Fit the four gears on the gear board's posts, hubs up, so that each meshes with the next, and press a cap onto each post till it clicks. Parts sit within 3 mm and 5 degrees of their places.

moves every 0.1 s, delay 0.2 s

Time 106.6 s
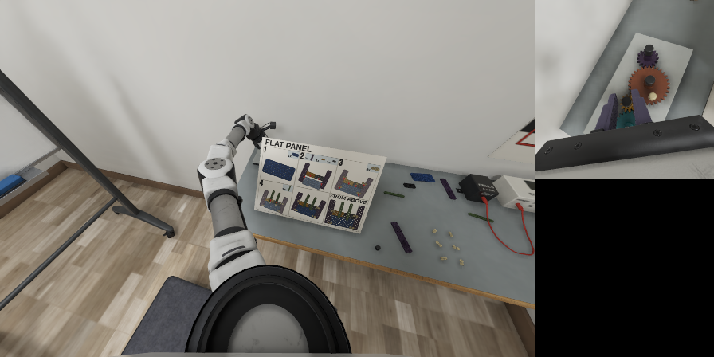C549 R512659433557579523537500407024e468594331

R501500499
hold
R500500500
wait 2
R501486500500500500518
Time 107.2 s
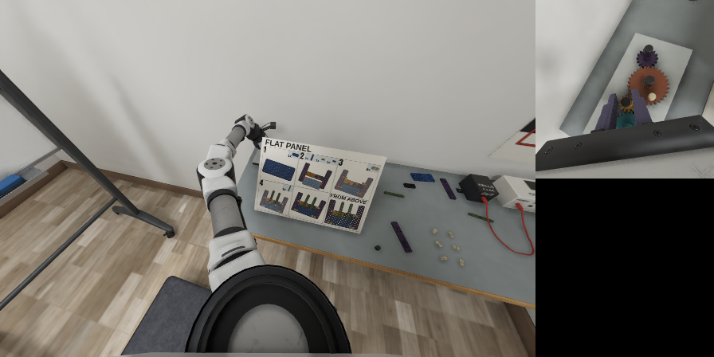C549 R512659433557579523537500407024e468594331

R501472499
R504457496
R509452491
R517448486
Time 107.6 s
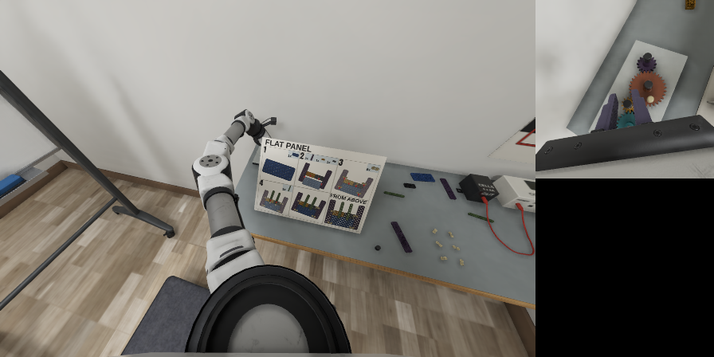C549 R513652432557579523537500407024e466591331

R521448483
R523449481e485463492
R523449481
R524451479
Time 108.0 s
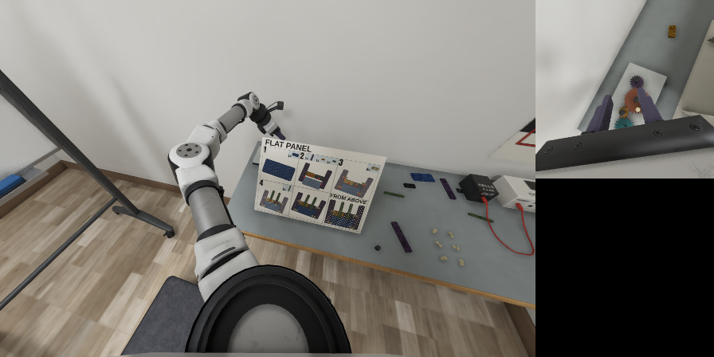C549 R520631427557579523538500407042e457579328

R525452477
R526456472
R527460467
R528466461
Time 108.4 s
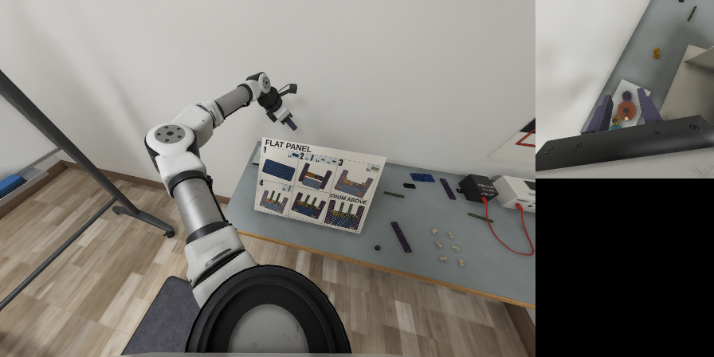C549 R529612418557579523538500407042e453565324

R529472458
R528481454500500500500
R528487451e491479484
R527494448e489489486
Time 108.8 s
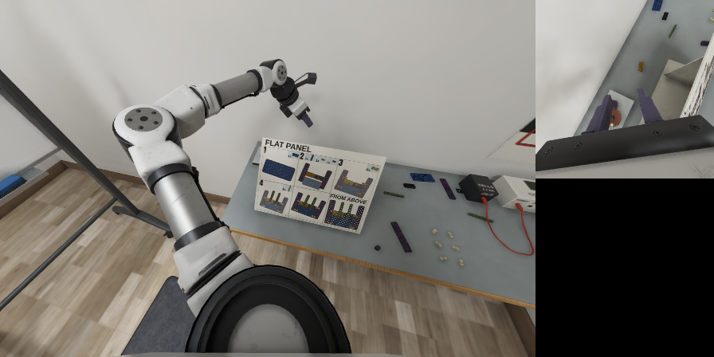C549 R540599402557579524538500407042e449552319

R527498448e489499490
R526501448499500499500e490504493
R526503448e493502495
R526506448e496503498
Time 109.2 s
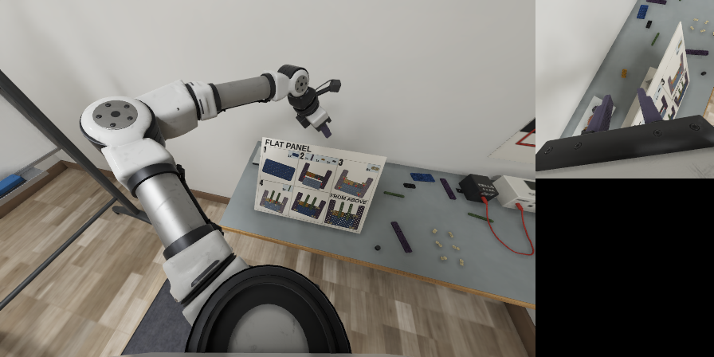C549 R551596381557579524538501408042e445546313

R527509449500500500500e500502501
R527514450e504507506
R528518452e508506510
R528523455e513502512
